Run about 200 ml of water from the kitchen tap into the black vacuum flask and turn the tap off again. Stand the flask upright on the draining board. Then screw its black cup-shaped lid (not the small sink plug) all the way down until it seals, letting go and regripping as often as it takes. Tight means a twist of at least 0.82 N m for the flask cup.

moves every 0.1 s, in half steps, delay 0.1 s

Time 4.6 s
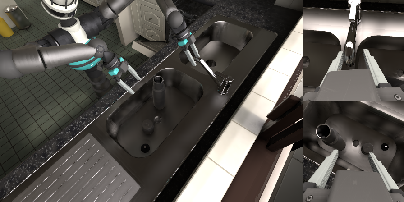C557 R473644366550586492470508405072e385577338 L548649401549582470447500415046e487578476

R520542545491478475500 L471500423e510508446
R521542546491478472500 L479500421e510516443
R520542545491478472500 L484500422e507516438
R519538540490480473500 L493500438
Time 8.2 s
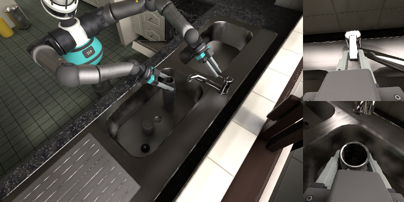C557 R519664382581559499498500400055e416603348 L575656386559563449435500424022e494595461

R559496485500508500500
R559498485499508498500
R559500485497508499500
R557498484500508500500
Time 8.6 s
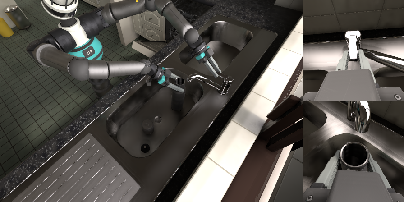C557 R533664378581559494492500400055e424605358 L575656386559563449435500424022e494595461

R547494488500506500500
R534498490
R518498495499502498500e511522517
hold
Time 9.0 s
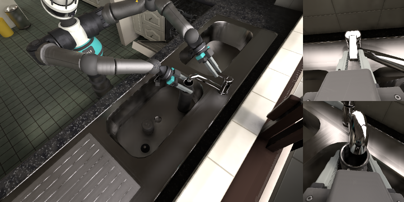C557 R542664376580559491488500401055e430609368 L575656386559563449435500424022e494595461

R499498498
hold
L500498500
L503494501503496505500e498496489
L504488502507498507500e496492483
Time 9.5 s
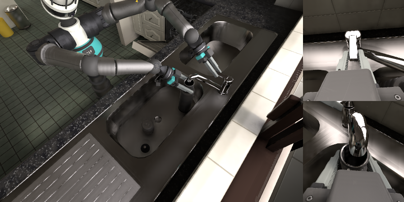C557 R542664376581558490488500401055e430611368 L575656386559563449435500424022e494595461

L504484502508496509500e496488476
L504482502508496509500e495490474
L506482501507496507500e494488468
L504480499506496506500e494488468
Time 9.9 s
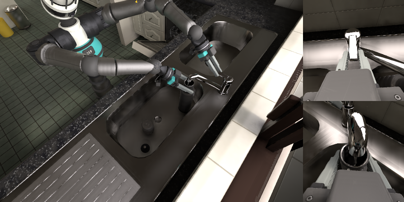C557 R542664376580558490488500401055e430611368 L575655386552571454434500425022e494594456

L504482499504496502500
hold
L503490501
hold
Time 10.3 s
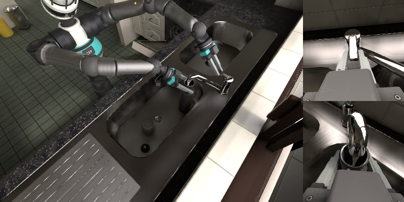C557 R542664376581558490488500401055e430611368 L575653385550574456434500425022e493594453

hold
hold
hold
hold
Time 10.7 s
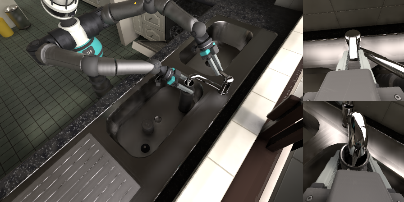C557 R542664376581558490488500401055e430611368 L576653385550574456434500425022e493594453

hold
hold
hold
hold
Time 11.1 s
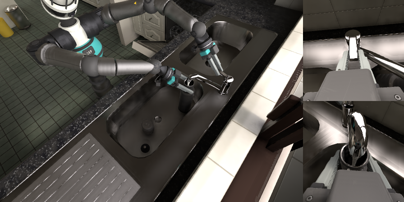C557 R542664376581558490488500401055e430611368 L576653385550574456434500425022e493594453

hold
hold
hold
hold
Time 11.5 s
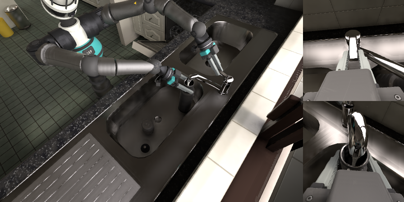C557 R542664376581558490488500401055e430611368 L576653385550574456434500425022e493594453

hold
hold
hold
hold
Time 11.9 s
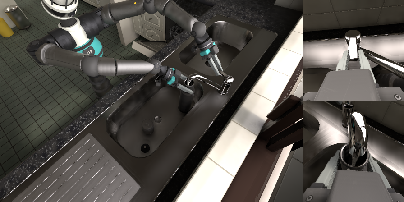C557 R542664376581558490488500401055e430611368 L576653385551574456434500425022e493594453

hold
hold
hold
hold
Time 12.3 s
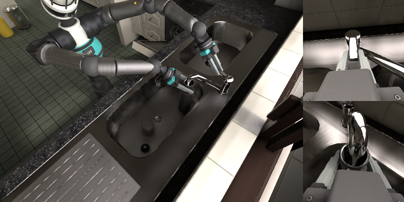C557 R542664376581558490488500401055e430611368 L576653385551574456434500425022e493594453

hold
hold
hold
hold
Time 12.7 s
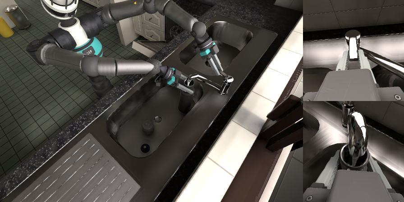C557 R542664376581558490488500401055e430611368 L576653385551574456434500425022e493594453

hold
hold
hold
hold
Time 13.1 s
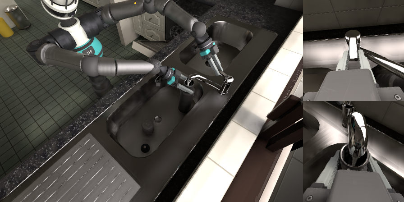C557 R542664376581558490488500401055e430611368 L576653385551574456434500425022e493594453

hold
hold
hold
hold
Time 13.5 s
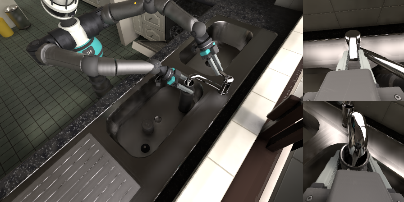C557 R542664376581558490488500401055e430611368 L576653385551574456434500425022e493594453

hold
hold
hold
L501496502
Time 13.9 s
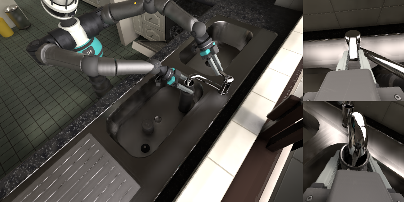C557 R542664376581558490488500401055e430611368 L576653385551574456434500425022e493594453

L502502503496494493500
L501510504492496491500
L501520504491496489500
L499524506492496491500
